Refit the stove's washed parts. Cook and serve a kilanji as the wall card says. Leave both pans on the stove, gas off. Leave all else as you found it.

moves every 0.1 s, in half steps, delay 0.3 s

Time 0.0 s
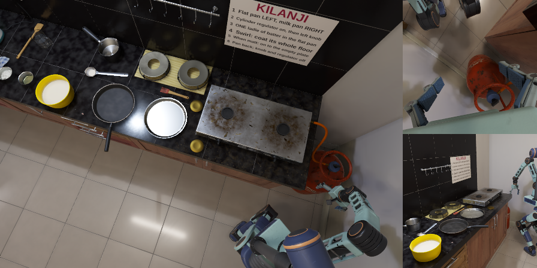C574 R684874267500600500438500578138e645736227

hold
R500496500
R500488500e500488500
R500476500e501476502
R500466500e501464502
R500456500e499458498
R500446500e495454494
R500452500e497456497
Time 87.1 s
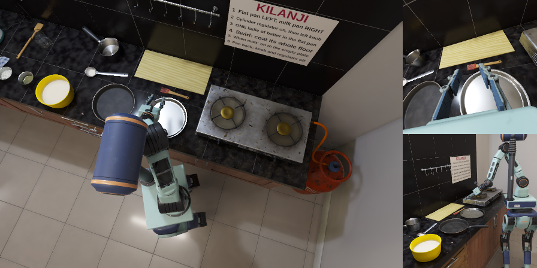C574 R434811393507559580599503490050e459693304

hold
hold
hold
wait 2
R503500500
hold
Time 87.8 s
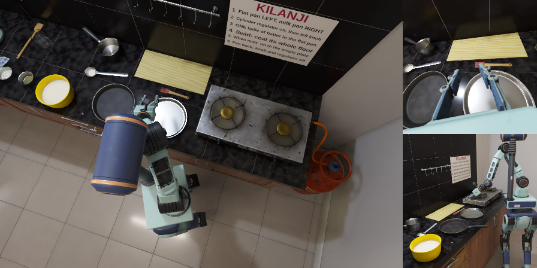C574 R430811394501559580600500498050e459693304

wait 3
Re509502505
Re520504512
hold
Re512504505
hold
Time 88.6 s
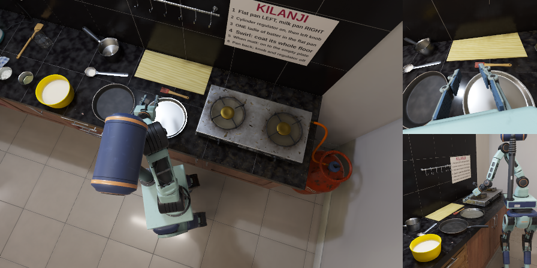C574 R430811394501559580600500498050e461693305

hold
hold
B499500500
B495499500
B486496500
B473493500
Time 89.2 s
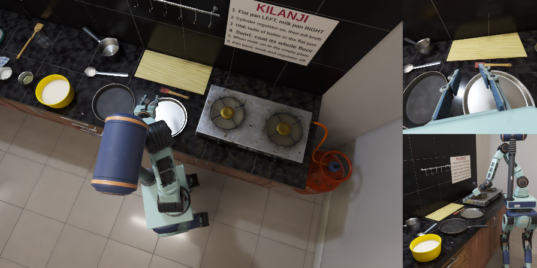C574 R430811394501559580600500498050e462694306

B461490500
B453487500
B446485500
B441484500
B438483501
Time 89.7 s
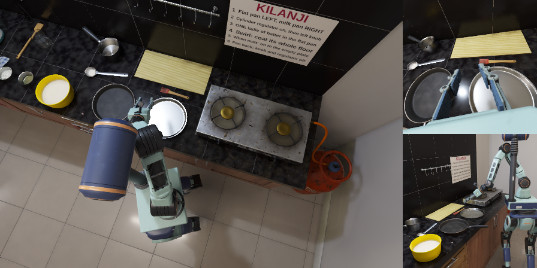C574 R418811388501560580600500498050e448694298

B438483501
B441484500
B447486500
B454488500
B463490500
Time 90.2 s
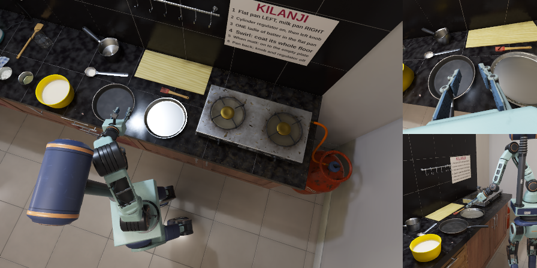C574 R387811372501559580600500498050e417694283

B474493500
B486496500
hold
hold
hold
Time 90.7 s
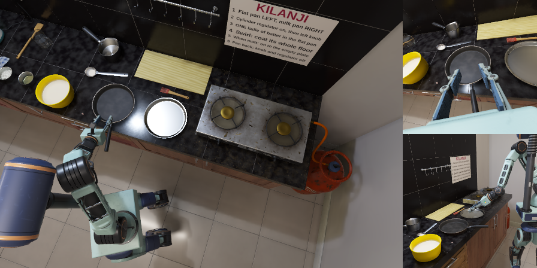C574 R368811362501559580600500498050e400694274

hold
hold
R496526501
R492552499500498500500
R487576500
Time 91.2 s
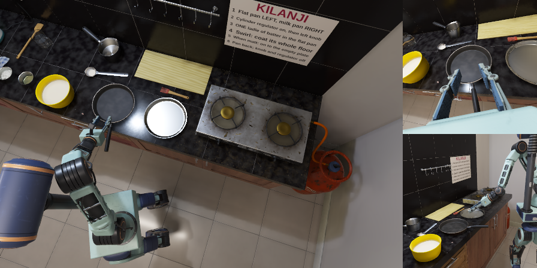C574 R368811362501559580600500498050e401694274

R487584500500498500500
R487574500500498500500
R492552499
R496526498
hold
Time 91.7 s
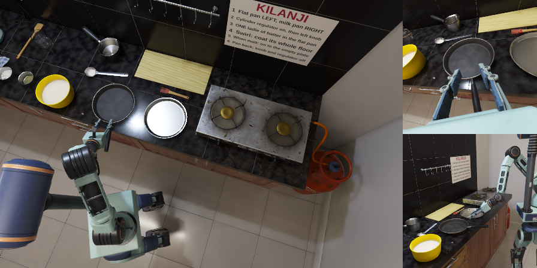C574 R366828362500560580600500500050e398707291

hold
hold
hold
hold
R503500500
hold
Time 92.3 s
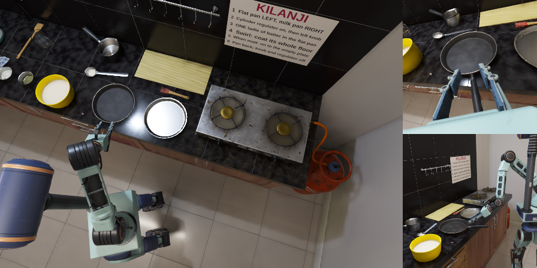C574 R364832362500560580600500500050e398710294

hold
hold
R502526499500498500500
R502552499
R502558499500498500500
R499548498
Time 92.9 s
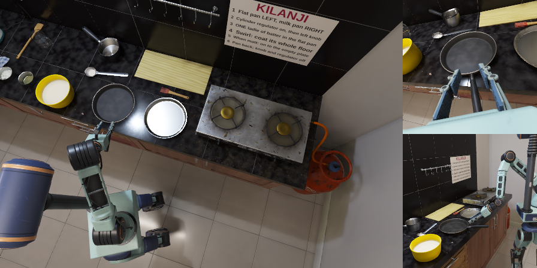C574 R365834362500560580600500501050e398711295

R499540498
R500538500
R500522500
hold
R500500500
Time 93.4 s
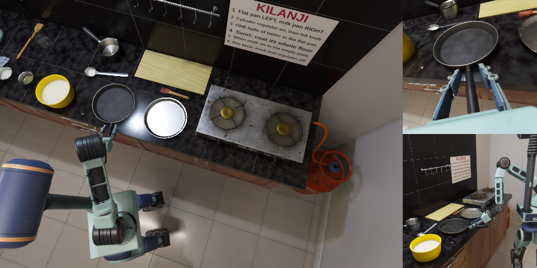C574 R365848362499559580600500502050e397723304

R500500500500500500460
R500500500500500500460
R500500500500500500460
R500500500500500500463
hold
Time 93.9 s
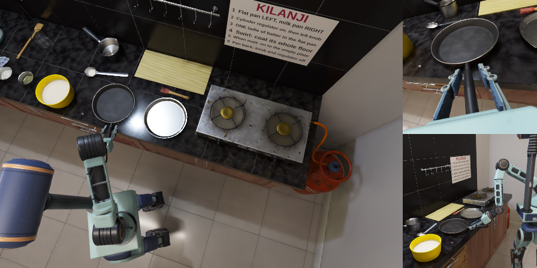C574 R365849362499559580600500502037e397724304

hold
hold
hold
R506472501
R514442501500502500500
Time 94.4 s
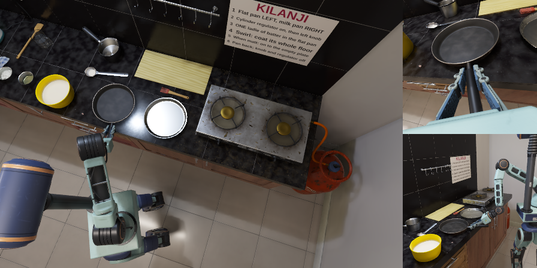C574 R365849362499559580600500502021e397724304

R541418505503508500500
R568410507504514499500
R590408512510518500500
R599422510510520500500
R607430511509522498500e524454444
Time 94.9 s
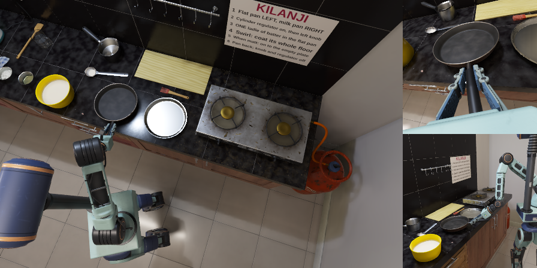C574 R374834362503562578600500496021e402709293

R609436509507524496500e517462448
R613444508507530496500e514470457
R616456509509534498500e512482474
R621466512507536496500e513492487
R623476511507538496500e514502499
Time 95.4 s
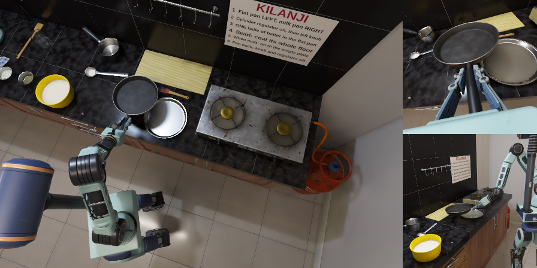C574 R402816364521561576597499474021e409695277

R624484509507540496500e515512511
R626492508507542496500e513516523
R624494509506542495500
R624494509506542495500
R623494508506540495500
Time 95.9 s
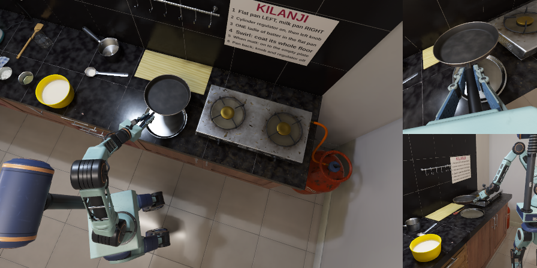C574 R436812367548560564580499440021e413695276

R626494508508538494500
R623496508508536494500
R620496508505536493500
R618494509505534493500
R613494511505530493500
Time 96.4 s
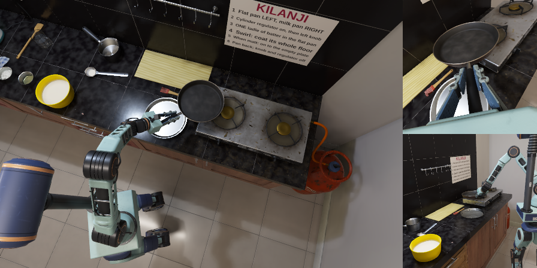C574 R470812370570558541551499414021e420702285

R592494508505524493500
R563494505504518492500
R531494503504508492500
hold
hold
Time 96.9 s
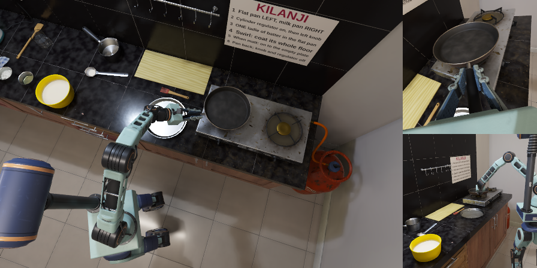C574 R497812371579557520525500403021e429712292

hold
R498496501502500493500
hold
R497504500502500493500
R495516497504498492500
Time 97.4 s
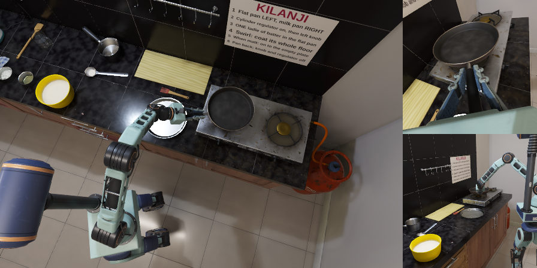C574 R498812372580556520525500403021e429712293

R493526498
R494522499500500497500
R498516501498502501500
R502512499498502501500
R500510500498500504528
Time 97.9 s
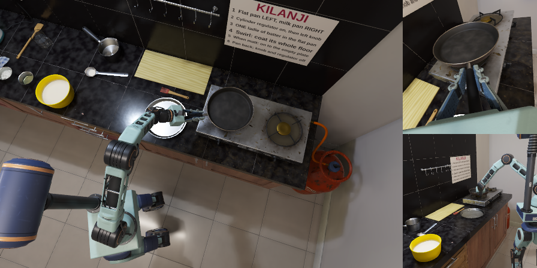C574 R497817371581555521525501403021e428715295

R497508500
hold
hold
hold
hold
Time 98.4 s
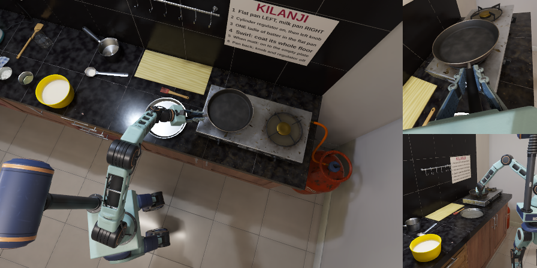C574 R498819371579558520525500403021e430716296

hold
hold
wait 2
R499470498
R497436500501502502484
R485404504504506505500
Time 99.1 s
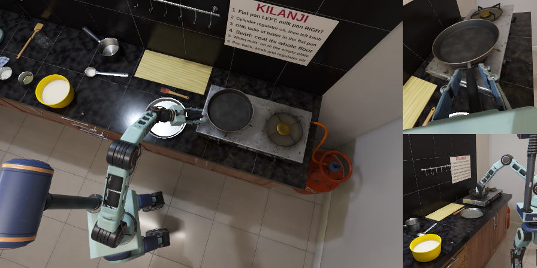C574 R497819371579558520525500403050e430716296

R470398514506512511500
R436418532515524521500
R406450546524538532500
R386478557529546538500
R380496559530548540500
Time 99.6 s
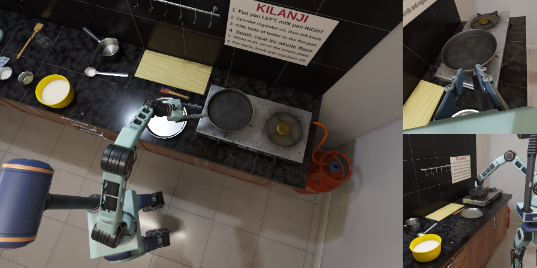C574 R493798373577561518518506402034e427707288

R382502558532548539500
R384502557532546539500
R384502557532546539500
R382504558532546539500
R385510558530546540500
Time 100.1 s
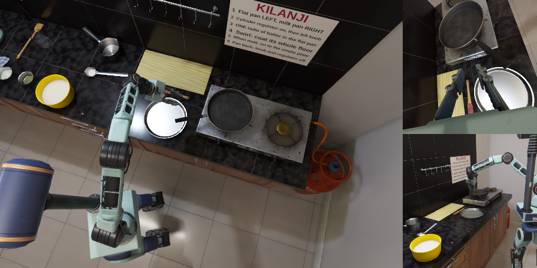C574 R462794389556582509469531410034e422716298

R385514558530546540500
R388520559532546539500
R386524557532546539500
R391530556530544537500
R398532555529542536500
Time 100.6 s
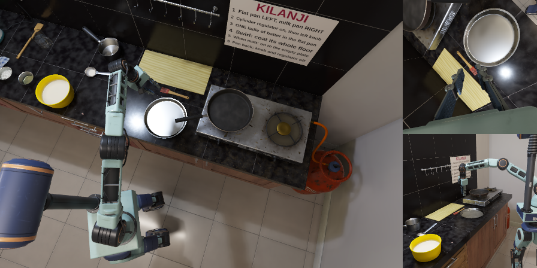C574 R430797405529594516423533445034e415726306

R419530543523532528500
R442520530516524520500
R471512516510512512500
hold
hold
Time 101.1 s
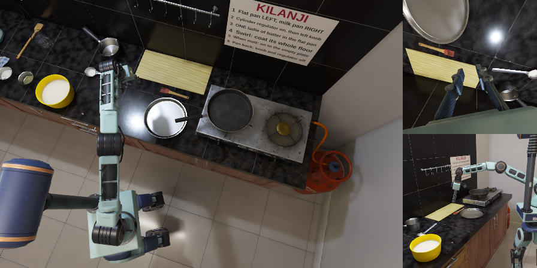C574 R404804418509594533402515484034e410730308

hold
hold
B499502500
B497505500
B495509500
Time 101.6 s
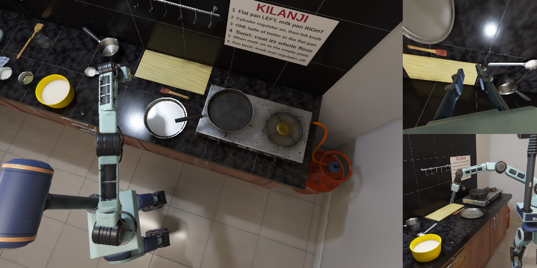C574 R402805419506593535402512487034e411730308

B493513500
B491517500
B488520500
R498500501 B486523500
B484526500
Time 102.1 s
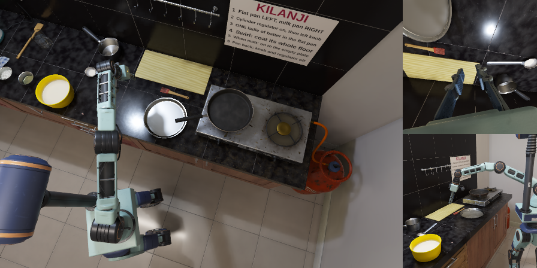C574 R399805423506593535402512487034e407729313

B483529500
B482531500
B481533500
B480534500
B479536500
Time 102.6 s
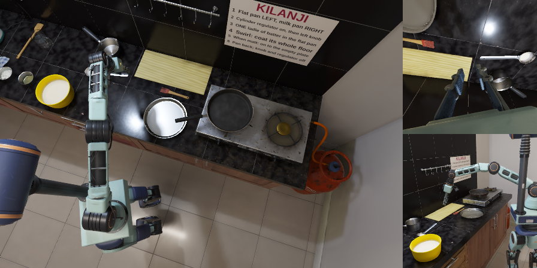C574 R387805435506593535402512487034e395730325

B478537500
B477538500
B477539500
B477539500
B477539500
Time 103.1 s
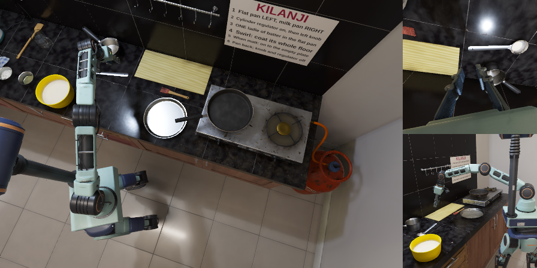C574 R372805451506593535402512487034e379730342

B477538500
B478536500
B480535500
B481533500
B482531500
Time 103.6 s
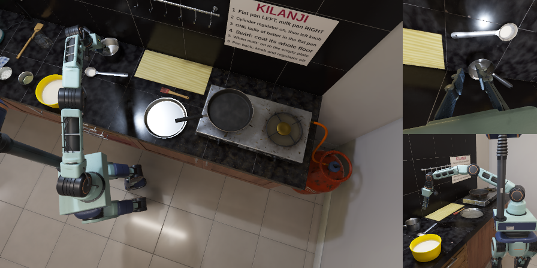C574 R355805469506593535402512487034e363730360

B483528500
B485526500
B486523500
B488520500
B490516500
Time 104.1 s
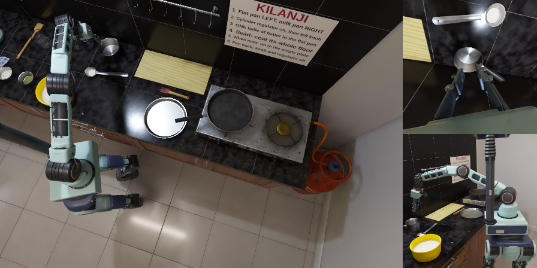C574 R342805484507593535402512487034e350730374

B493513500
B495510500
B497506500
hold
hold
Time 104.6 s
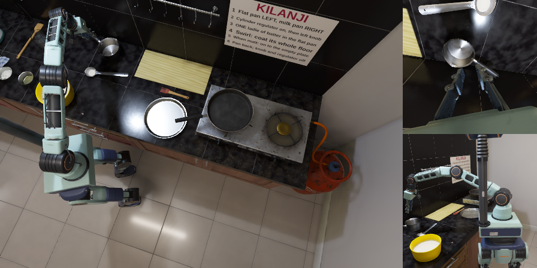C574 R335805492507593535402512487034e343730381

hold
hold
R500504500
R498526504
R496552508
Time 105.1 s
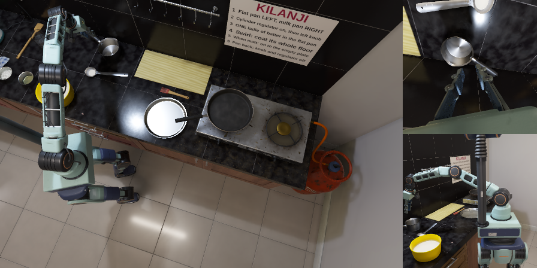C574 R334805493506593535402512487034e343730381

R495578512
R493586514
R493574511
R495554507
R498526504
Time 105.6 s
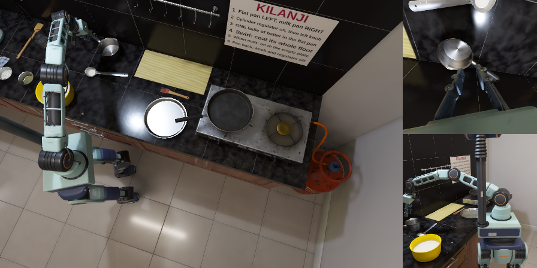C574 R334818494507593535402512487034e342737385

hold
R500500500
hold
R500504500
R500526500
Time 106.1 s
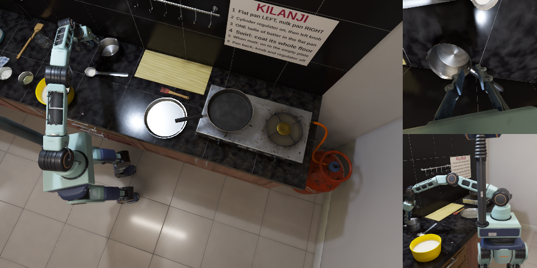C574 R333828496507593535402512487034e341741387

R499546498
R497550500
R497544500
R500540500
R503534500
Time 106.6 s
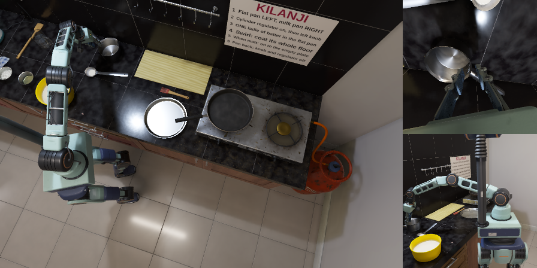C574 R332834496506593535402512487034e341745388

R500522500500502500500
R500506500
hold
R501500502500500500466
R500500500
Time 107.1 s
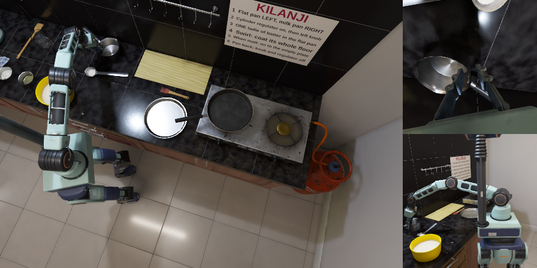C574 R332843496507593535401512488034e341749389

hold
hold
hold
hold
hold
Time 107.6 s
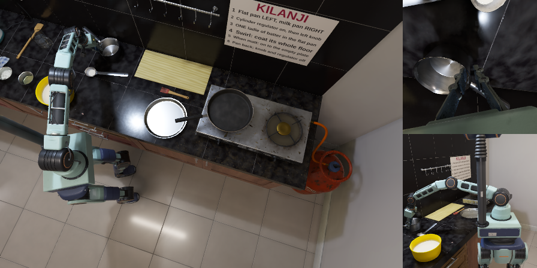C574 R332843496507593535401512488009e341749389

hold
hold
hold
R497500500
hold
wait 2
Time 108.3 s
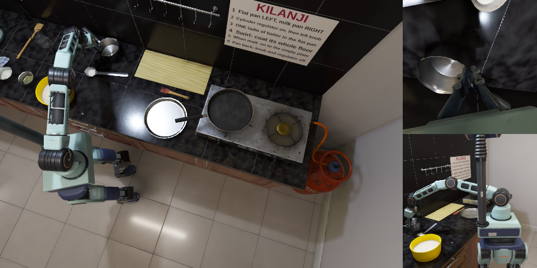C574 R332843496507593535402512488007e340748389

R499472498
R499440496500504500500
R497404487502520499500
R489386470502536499500
R483382460499548498500
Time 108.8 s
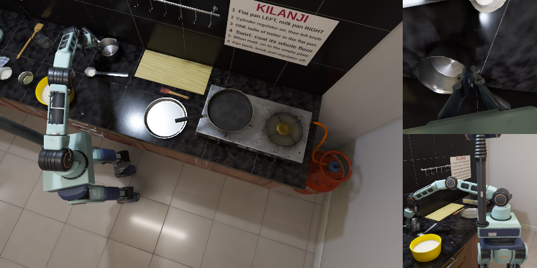C574 R332839495507594535401511488007e341745388

R483384457499554498500
R483388457500554497500
R484390459500554497500
R488412466500544497500
R491438476500530497500
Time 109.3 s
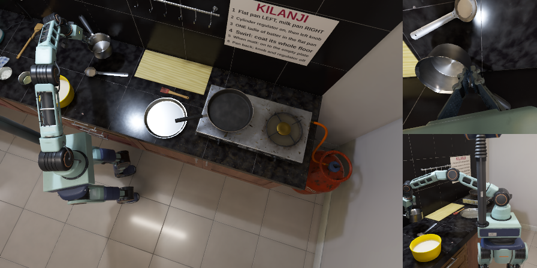C574 R328810487520594529404512527007e331728380

R495466488500516500500
hold
hold
hold
R499496498500500497500
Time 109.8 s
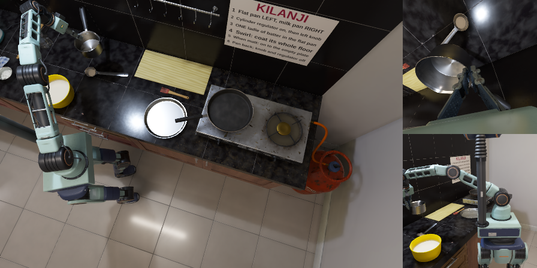C574 R326793480527594522417512554007e326726379

B502499500
B506497500
B510494500
B514492500
B518490500
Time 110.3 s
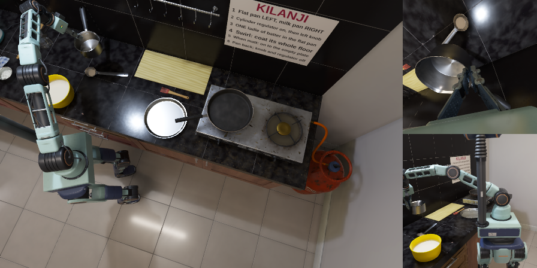C574 R326793480528593522417513554007e327727379

R502498499 B521488500
B525485500
B529483500
B533481500
B537479500
